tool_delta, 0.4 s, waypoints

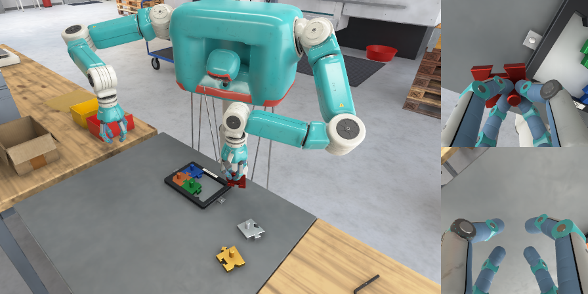R -363 532 837, -1 100 0, 86 1 -52, 35, tips 0 -24 123, 24 0 123, 0 24 123, -24 0 123. L 43 598 710, -2 100 -1, -87 -2 -48, 8, tips 0 10 123, 11 0 123, 0 -11 122, -10 0 123. Base. Camera 680, 0 57 82, 100 0 0

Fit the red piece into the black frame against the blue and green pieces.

R500500500500500500501t500500500i501500500m500500500r500500500 L435546508501499436492t500481488i473500480m500527481r527500480 B500500500
